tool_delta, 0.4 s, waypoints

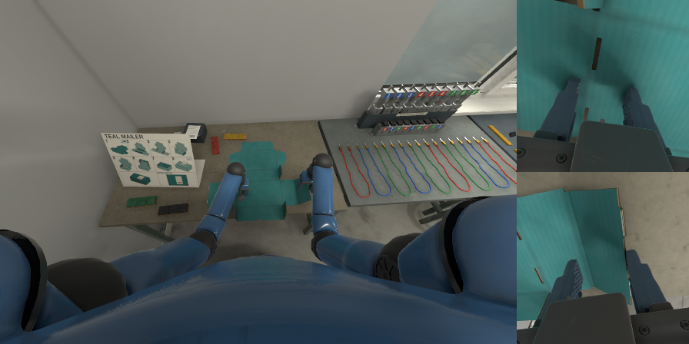R 240 796 407, -9 100 0, 99 9 4, 51. L -95 844 397, 0 100 0, 100 0 4, 50. Base. Camera 858, 0 85 53, 100 0 0

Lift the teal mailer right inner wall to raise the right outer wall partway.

R501520541513499500499 L499500512499500500499 B500500500
